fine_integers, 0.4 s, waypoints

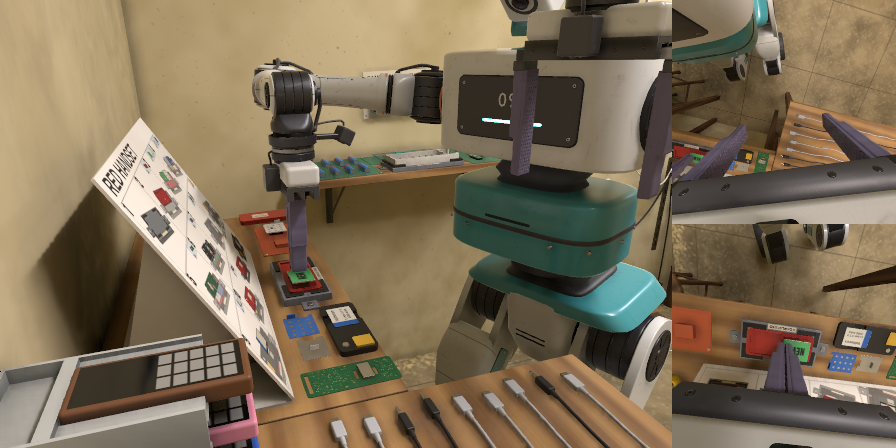R 433 -176 40, 3 1 -100, 38 92 2, 1. L 293 179 219, 0 0 -100, 0 100 0, 128. Base. Camera 819 423 358, -58 -74 -34, -78 62 -4
43341,-17609,4045,6080,30507,214,80,29332,17888,21900,-9,-31411,14,12800,0,0,0

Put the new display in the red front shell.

43086,-17788,3138,6144,30349,368,0,29322,17871,21911,-10,-31413,9,12800,-7,-3,-4
